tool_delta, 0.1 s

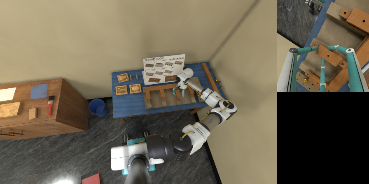R 393 1075 468, 3 97 -24, -12 24 96, 38, tips 0 -25 198, 22 13 199, -23 13 199. Base. Camera 1156, -1 90 43, 100 1 0

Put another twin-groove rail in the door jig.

R498500502500500500485t500514496i479490493m522490493 B500500500
